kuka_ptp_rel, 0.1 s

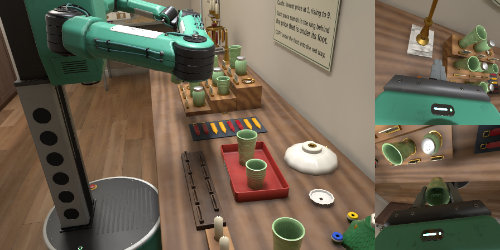R joints 80 35 -83 122 98 -80 86, 405 -42 938, -22 27 -94, -4 -96 -26, 54. L joints 97 83 -109 125 -122 39 -122, 560 357 944, 66 -26 -70, -9 -96 27, 0. Torso joints 600. Base. Camera 295 -1222 1313, 10 89 -46, 99 -14 -6

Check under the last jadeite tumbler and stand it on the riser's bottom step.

R: PTP_REL {A1 -0.78, A2 -2.51, A3 0.86, A4 -3.61, A5 1.84, A6 1.02, A7 -1.63}
R: GRIP(40.6)
L: PTP_REL {A1 -0.12, A2 -0.02, A3 -0.07, A4 -0.03, A5 -0.21, A6 -0.13, A7 0.12}
L: GRIP(1.0)
SET_torso({t1 1.1})
